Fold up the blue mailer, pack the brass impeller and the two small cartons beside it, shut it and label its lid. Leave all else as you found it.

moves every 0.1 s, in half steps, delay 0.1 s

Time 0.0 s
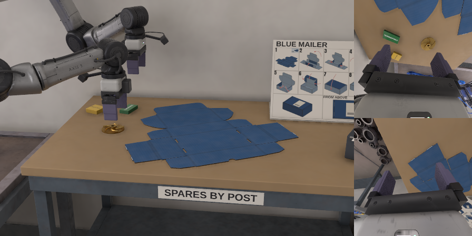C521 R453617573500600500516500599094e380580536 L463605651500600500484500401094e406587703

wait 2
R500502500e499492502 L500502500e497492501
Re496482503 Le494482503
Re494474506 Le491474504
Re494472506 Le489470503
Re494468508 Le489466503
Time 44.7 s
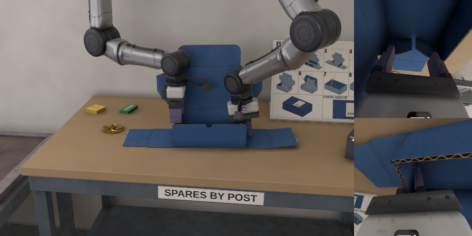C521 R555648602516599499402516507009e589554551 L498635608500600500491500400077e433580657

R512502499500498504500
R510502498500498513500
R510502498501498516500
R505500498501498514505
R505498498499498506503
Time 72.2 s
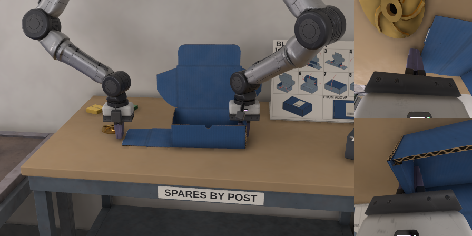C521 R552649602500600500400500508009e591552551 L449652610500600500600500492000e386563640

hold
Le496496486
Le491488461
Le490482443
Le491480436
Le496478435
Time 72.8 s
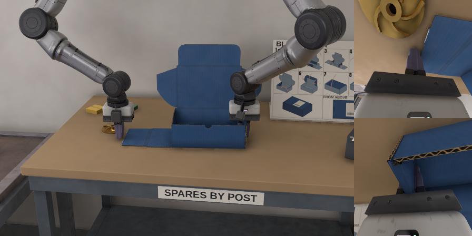C521 R552649602500600500400500508009e591552551 L449652610500600499600500492000e385561634

L499500502e500476432
Le504476432
Le507478436
L496498503e505484455
hold
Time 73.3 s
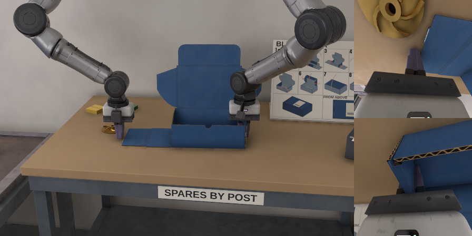C521 R552649602500600500400500508009e591552551 L450652610500600499600500492000e385556617

hold
hold
hold
L497508501
L499514502
L508512502
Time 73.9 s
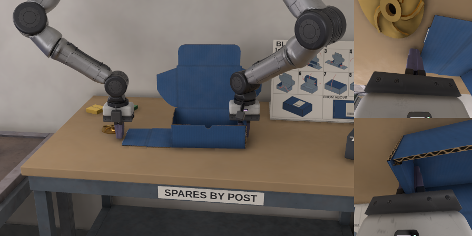C521 R552649602500600500400500508009e591552551 L449652610500600500600500492000e386555615

L515504501
L518504500
L513502500499500497500
L506494501499500493500
L504486500499500486500
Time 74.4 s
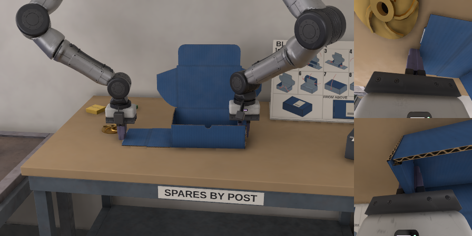C521 R552649602500600500400500508009e591552551 L451653610500600500600500492000e388556614

L508480502496500473500
L511478501495500461500
L515480501497500451500
L521480500496500444500
L523482499494500438500
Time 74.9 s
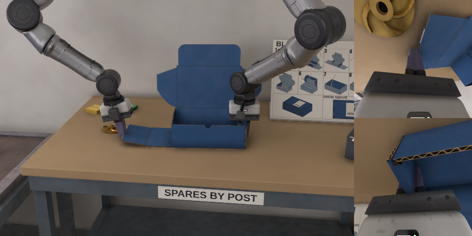C521 R552649602500600500400500508009e591552551 L452649610524597498597476492000e380551618

L528482499494500438500
L534480500493500440500
L539480498494500443500
L537482499496500448500
L522482498496500460500
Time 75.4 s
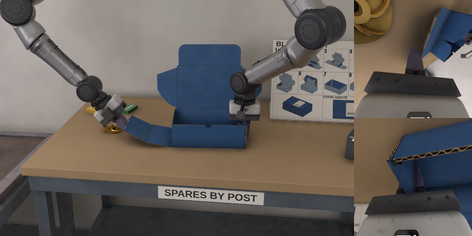C521 R552649602500600500400500508009e591552551 L458645610569572494572431494000e375548620

L526486498497500476500
L536492496499500493500
L540496496501500512500
L548496496503500524500
L539494498505500534500
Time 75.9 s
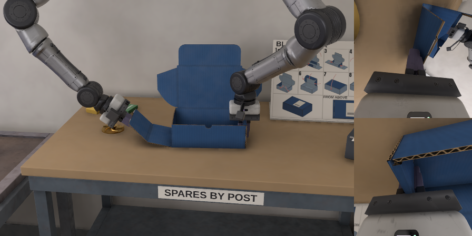C521 R552649602500600500400500508009e591552551 L466642609579560493560420496000e378551620

L533488497504500536500e512516511
L519490499501500523500
L505496503502500510500
hold
hold
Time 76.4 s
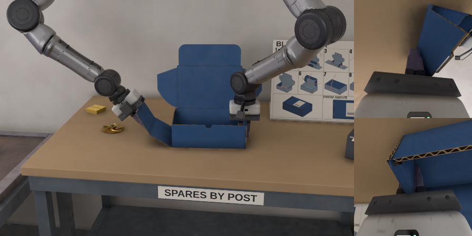C521 R552649602500600500400500508009e591552551 L472640608564576495576436494000e380553621

L508502502502500510516
L515500501501500519530
L524492501504500527500
L531486501504500531540
L543482500505500534534
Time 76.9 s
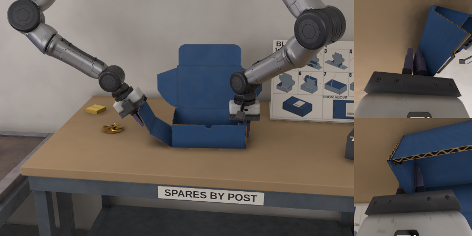C521 R552649602501600500400501508009e591552551 L472639608554584495584446493010e381554621

L547486500505500534540
L547496500506502531535e561530471
L539508503507502526535e558530476
L526512502506502514500
R497500501500500500500 L493502501501500503500
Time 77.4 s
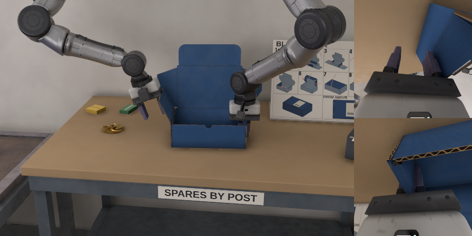C521 R552649602500600500400500508009e591552551 L481632608534594495594465493057e389558617

L499500502
hold
R503500499 L500500500501500503481
hold
L500500500
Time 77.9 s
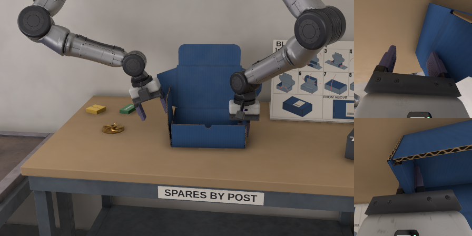C521 R552649602500600500400500508009e591552551 L480632608533594495594466493072e389558616

hold
hold
hold
hold
R499504502 L504496502501500494525
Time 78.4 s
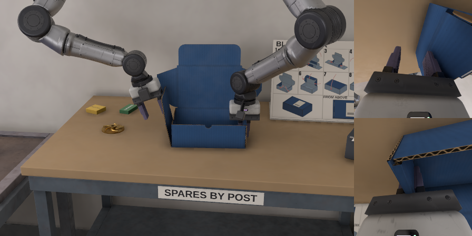C521 R552649602500600500400500508009e591552551 L480632608533594495594467493053e389558616

R497506501 L508488502503500486535
R497510501 L513486500502500479500
R497512501 L519490499500500475537
L526500498500500475500
L532506499498500478527
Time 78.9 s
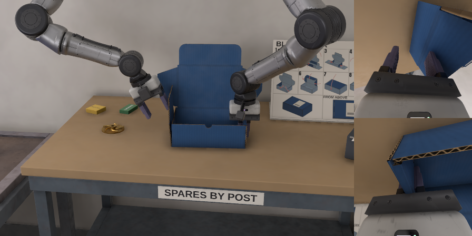C521 R552649602500600500400500508009e591552551 L484630608547588496588453493066e387557617

L539512498498500483500
L539514498499500488500
L526510498
L512504499499500497500
hold
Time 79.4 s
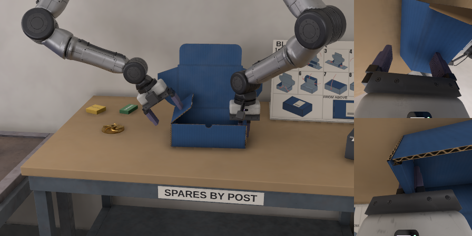C521 R552649602500600500400500508009e591552551 L492633607557582496582443493088e392560617

hold
hold
L518508500502500501488e520514506
L537516499501502503474e539524503
L544518498501502514500e555526490
L535520498503500529467e561522478
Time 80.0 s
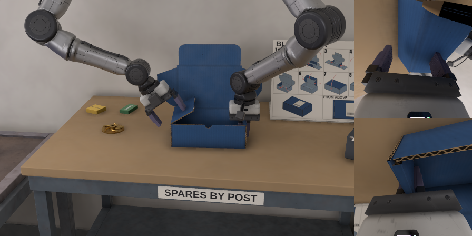C521 R552649602500600500400500508009e591552551 L495634607557582495582443493088e395562618

L519528499504500543500e569520473
L506538501505500550474e574518471
L496544503504500556500e581516471
L492544503505500559490e589516472
L492542503507500560500e594516480
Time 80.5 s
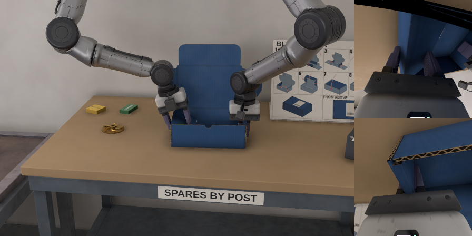C521 R552649602500600500400500508009e591552551 L500641606524597498597476492050e412567612

L486536501507500560497
L483524502505500546500
L487512502503500529460
L490506502500500513490
L494502503500502504490
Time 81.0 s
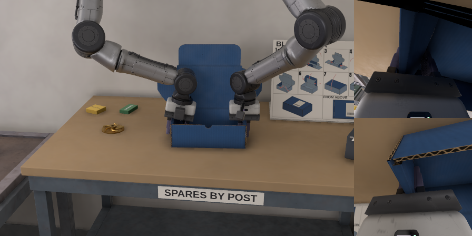C521 R552649602501600500400501508009e591552551 L496649607481598502598519492041e431569608

L490502502500502504490
L492502503501502507490
L492502503501500507490
L489502503502500505473
L492502503501500503500
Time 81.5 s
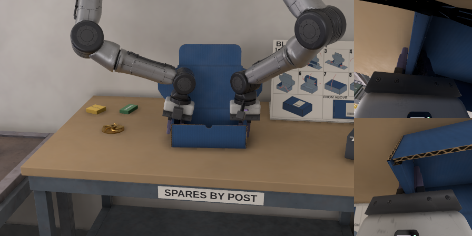C521 R553649602501600500400501508009e591552551 L495648607481598502598519492022e429569608

L496504503500500500491
L499504502500502491500
L499502502499502484500
L499502502498500483500
L497502501499500488500
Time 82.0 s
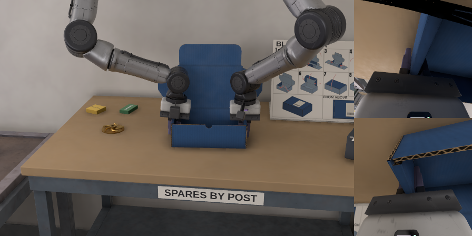C521 R553649602501600500400501508009e591552551 L495648607493600501599507492011e423569609

L497500501499500493500
hold
hold
hold
hold
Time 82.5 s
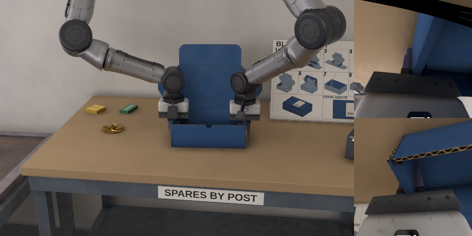C521 R552649602501600500400501508009e591552551 L495648607500600500600500492009e420568609

L495500502
L493500501
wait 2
R496512500500500500508 L493502501
R497514501 L493506501
R497516501 L493512501
R497518501 L493518501
R497522501 L493522501
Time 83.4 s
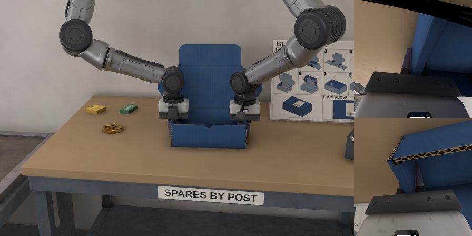C521 R552649602501600500400501508009e591552551 L495648607500600500600500492010e420568609

R497524501 L493526501
L492528503
hold
L492528503
hold
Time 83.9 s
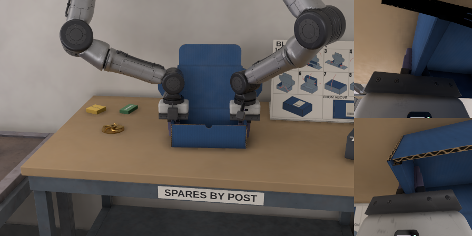C521 R552649602501600500400501508009e590552551 L495649607500600500600500492009e421568609

hold
hold
hold
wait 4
R496510503499500502490 L491512504502500501495e501504512
R495500504499502502500 L491500509502502501495e494504511
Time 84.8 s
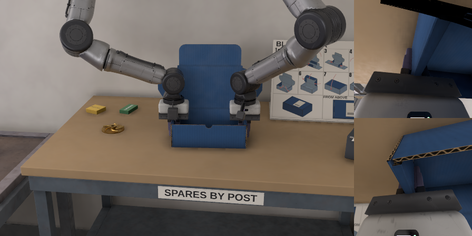C521 R552649602501600500400501508009e591552551 L495649607500600500600500492009e421568609

R493496501500510500500 L491498522500510500495
R491496495500520500500 L493498535500522500500
R491498486500530500500 L498500542499530502500
R491500484500534500500 L503500547501534503500
R484502483500538500500 L503502554500538500500
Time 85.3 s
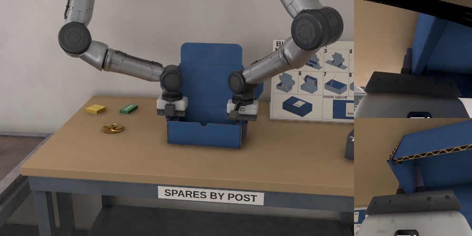C521 R550648600500600499403500524009e588552549 L494648614500600500597500476009e419571615

R478502482500542500500 L505502559500542500500
R471500482501546498500 L510502562500546500500
R469500481501548498500 L516502563502548501500
R463500485500550500500 L521502563502550501500e517520579
R457502487500554500500 L524502565500554500500
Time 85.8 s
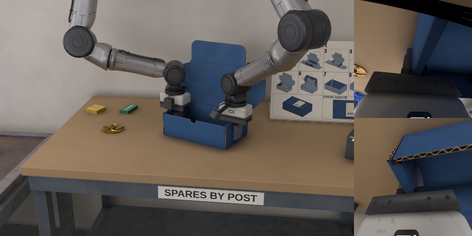C521 R543648595500600500420500560009e578552541 L497648630500600500580500440009e419576631

R450502492500554500500e430504474 L528502562500554500500
R447502493500554500500e425504479 L531502557500554500500
R447500497500554500500e417504481 L536502553500554500500
R444500502500554500500e411504485 L539502550500554500500
R443502509500554500500e410504491 L540502544502554501500
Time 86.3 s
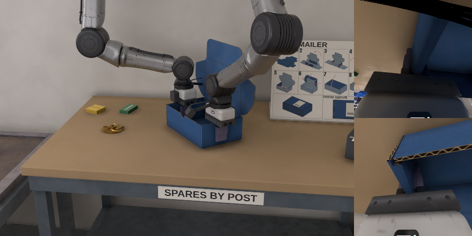C521 R530648593500600500457500590009e559553534 L505648645500600500543500410009e426579651

R444502511500552500500e410504495 L541500538502552501500
R447500515500548500500e413502502 L540500530500548500500
R450500517501544498500e418502506 L537502524500544500500
R454500519501540498500 L533502520500540500500
R460500520500538500500 L531500514500538500500
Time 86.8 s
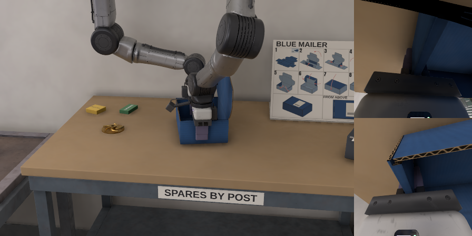C521 R516649596500600500499500600009e537553533 L515649654500600500501500400009e437579664

R465500520500534500500 L528500510500534500500
R472500519500528500500 L523500508500528500500
R483500511500516500500 L512502504500516500500
hold
hold
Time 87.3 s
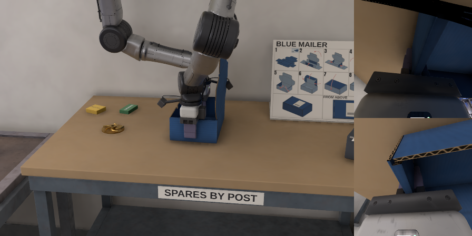C521 R509649600500600500521500598009e522553536 L520649657500600500479500402009e444578670

hold
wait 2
Le498504483
Le494506465
L499500497e492506460
Le496504473
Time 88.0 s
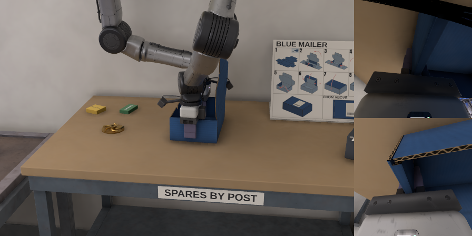C521 R509649600500600500521500598009e522553536 L521649657500600500479500402009e443579667

hold
hold
hold
R502500501500500500517 L499500497500500500517
hold
hold
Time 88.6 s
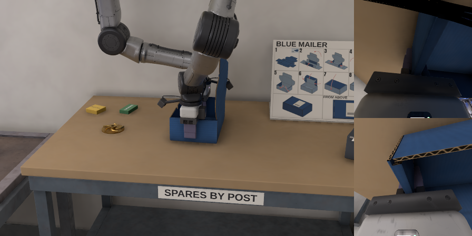C521 R509649600500600500521500598009e522553536 L521649656500600500479500402009e443579664

hold
hold
R499500497500500500500
R499500497500500500504 L500500500500500500504
R498484499 L500486500
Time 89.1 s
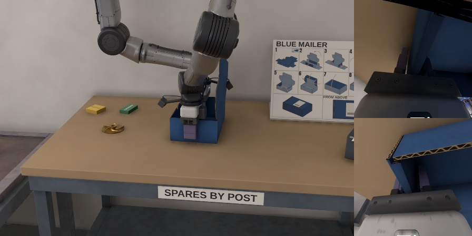C521 R509649600500600500521500598029e522553536 L520649656500600500479500402030e442579663

R499464502 L500466500
R500436500e501474473 L501440498
R500412500501500498514e500464466 L499420497500500500526
R492410473504490493500e499444450 L480422508500516500500
R478426439510476485500e526432437 L450440521500538500500
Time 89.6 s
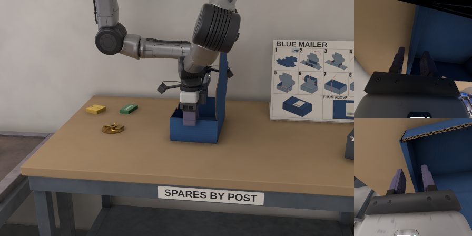C521 R509634600501600501521499598043e522548531 L520635656500600500478500403043e440579665

R466448405515466476500e570436435 L421470533501558503500
R461462389517460473500e598450448 L409492540499570502500
R466474401518464475500e591472469 L403506542500576500500
R472480424514472482500e570490487 L400508544500576500500
R485488456508482489500e542498497 L400506544500576500500
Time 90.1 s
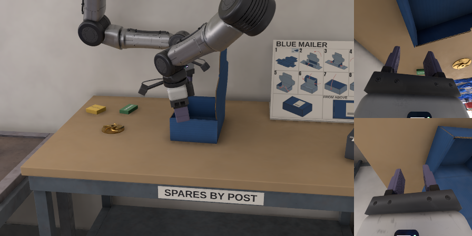C521 R501622577518597516490485598044e538535518 L499630664500600501429500430056e423574681

R496496482e517502502 L404506544499576502500
L403508542499576502500
L402508543500574500500
L401506543500574500500
L403506542500576500500
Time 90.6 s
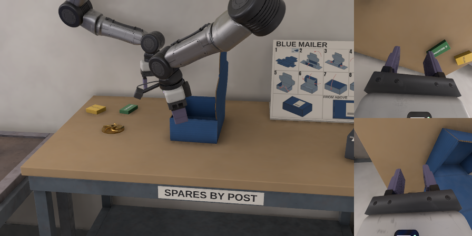C521 R500621573520596520484483597044e544535518 L474632675500600501401500489056e403559699

L409512540499572502500
L414520538499566502500
L439528526500548500500
L468530513500524500500
R501500498 L495522502
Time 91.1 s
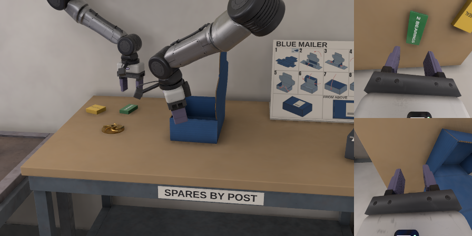C521 R500621573520596520484483597044e544535518 L453636684500600501409499542056e390544707

L502510501
L500502500500500500500
hold
hold
hold
hold
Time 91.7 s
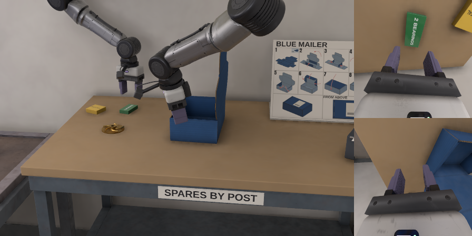C521 R500621573520596519484484597044e543535518 L453639684500600500410499544056e391545707

hold
L503500499
L504500500
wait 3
L498510490
L494522481
